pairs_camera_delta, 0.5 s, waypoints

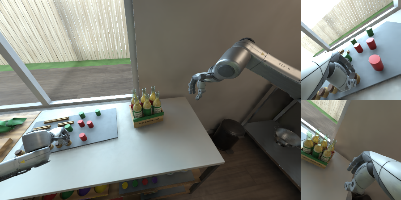R 226 -29 582, 0 76 65, -17 -64 75, 35, tips 14 25 134, 26 76 136, 7 77 135, -11 44 71. L -513 249 699, -2 74 67, 41 62 -67, 19, tips 16 -33 134, 26 -68 136, 6 -69 136, -11 -44 68. Base. Camera 1487, 0 -76 -65

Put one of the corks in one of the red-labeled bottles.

R: position x=+0 y=+0 z=+0 grip=+1 thumb thumb_x=+0 thumb_y=+0 thumb_z=+0 middle middle_x=+0 middle_y=+1 middle_z=+0 ring ring_x=+0 ring_y=+0 ring_z=+0 | L: position x=+1 y=-17 z=-15 rotation rx=-0.1 ry=+0.2 rz=+0.1 grip=-16 thumb thumb_x=+3 thumb_y=-28 thumb_z=-11 index index_x=-3 index_y=+18 index_z=-6 middle middle_x=-1 middle_y=+18 middle_z=-8 ring ring_x=+0 ring_y=-1 ring_z=-6 | base forward=+0 left=+0 turn_left=+0.0
